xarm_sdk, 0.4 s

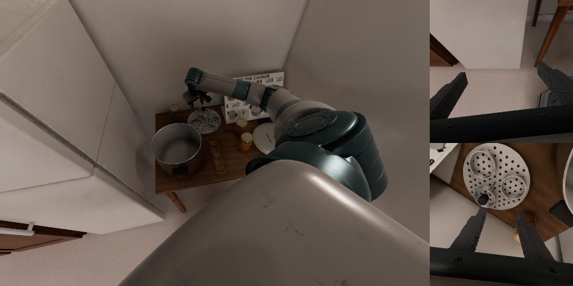R 676 -467 997, 33 -23 -92, 15 97 -19, 55. L 315 373 920, 61 -27 -75, -40 -92 0, 128. Base. Head -44 56. Camera 104 -51 1635, 40 -39 -83, -70 -71 0
right.set_servo_cartesian([675.5, -467.4, 996.7, -168.5, 20.7, 175.6])
right.set_gripper_position(366)
left.set_servo_cartesian([315.0, 373.4, 920.4, -179.7, -41.8, -23.9])
left.set_gripper_position(850)
base.move(0.0, 0.0, 0.0)
head.move(-44.4, 55.8)

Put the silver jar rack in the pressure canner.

right.set_servo_cartesian([697.2, -499.4, 987.7, -152.2, -2.5, 214.3])
left.set_servo_cartesian([315.1, 373.7, 920.3, -179.7, -41.9, -23.9])
base.move(-0.2, 0.0, 0.0)
